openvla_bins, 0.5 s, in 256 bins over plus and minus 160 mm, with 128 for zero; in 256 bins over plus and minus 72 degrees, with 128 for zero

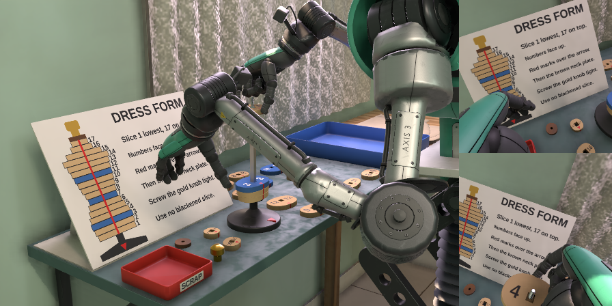R 44 -99 1212, -22 97 -5, -79 -15 60, 37, tips 16 9 124, 15 77 125, 6 45 62, -10 43 56, -22 41 51. L -53 42 1046, 26 80 54, 79 15 -60, 96, tips 15 12 123, 21 -106 124, 4 -106 125, -13 -107 122, -28 -104 102. Camera 496, -2 -96 -27

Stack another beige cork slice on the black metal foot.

130 196 147 128 128 128 58 128 128 128 128 128 128 128 128 128 128 128 128 128 128 128 128 128 128 128 128 128 255 128 128 128 128 128 128 128 128 128 128 128 128 128 128 128
